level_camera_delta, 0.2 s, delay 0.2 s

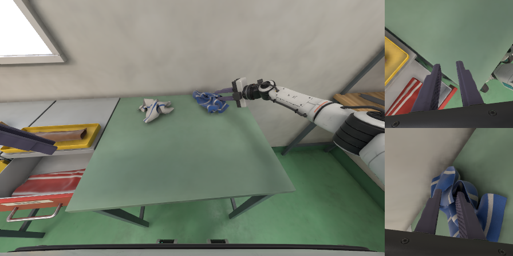R 145 411 614, -61 50 61, 35 87 -35, 27. L -405 303 202, 38 90 19, 76 -19 -62, 27. Base. Head 0 48. Camera 1314, 0 74 67, 100 0 0

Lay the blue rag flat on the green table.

R500500500 L530492502509515494503 B500500500
